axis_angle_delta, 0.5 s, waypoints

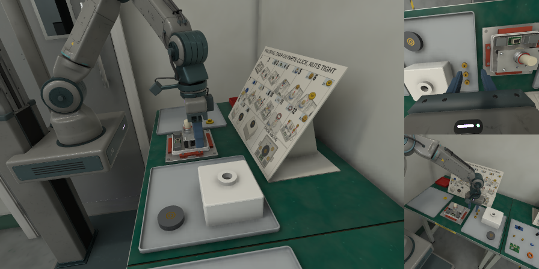R 469 -239 96, 0 -1 -100, -1 100 -1, 43. Base. Camera 447 -750 376, 6 88 -47, 99 -11 -9

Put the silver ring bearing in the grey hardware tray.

position: -2.2 10.8 2.7; rotation: 0.42 0.90 -0.09 0.2
base: 0.0 0.0 0.0
